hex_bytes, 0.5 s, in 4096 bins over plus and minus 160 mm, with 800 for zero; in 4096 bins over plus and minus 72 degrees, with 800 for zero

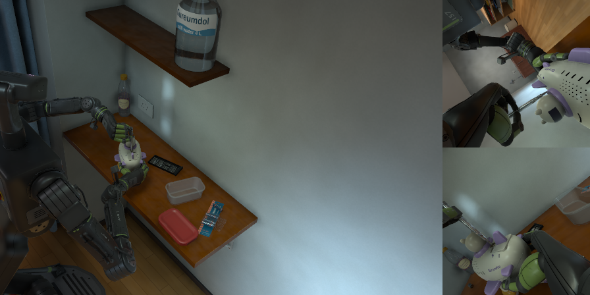R -222 1190 1301, -30 20 93, 95 1 31, 73, tips 15 3 125, 21 93 125, 3 90 125, -12 85 121, -28 104 102. L -214 1039 1308, 98 19 4, -2 -10 99, 0, tips 18 -37 106, 19 -54 107, 7 -46 62, -10 -43 55, -22 -42 50. Base. Camera 1271, 9 62 78, 99 -14 0

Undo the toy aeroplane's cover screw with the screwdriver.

80080080080080080064280080080080080080080080080080080080080080080088B7F781D79D8167FEFEB800800800800800800800800800800800800800800800800800800
